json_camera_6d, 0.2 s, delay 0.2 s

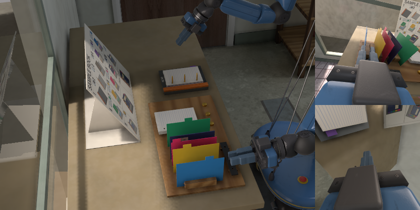R 92 -267 1870, -59 70 40, -79 -40 -47, 0. L 233 163 1362, -98 21 1, -13 -62 77, 14. Base. Camera 1109, -5 -77 -64
{"right": {"position": [0.092, -0.267, 1.870], "rotation": [0.173, 0.593, -0.786, -0.786, -0.399, -0.473], "gripper": 0.000}, "left": {"position": [0.233, 0.163, 1.362], "rotation": [-0.170, -0.755, -0.634, -0.126, -0.621, 0.773], "gripper": 0.014}, "base": [0.000, 0.000, 0.000]}

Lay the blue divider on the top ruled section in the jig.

{"right": {"position": [0.092, -0.267, 1.870], "rotation": [0.172, 0.593, -0.786, -0.786, -0.399, -0.473], "gripper": 0.000}, "left": {"position": [0.233, 0.168, 1.358], "rotation": [-0.153, -0.747, -0.647, -0.145, -0.631, 0.762], "gripper": 0.014}, "base": [0.000, 0.000, 0.000]}
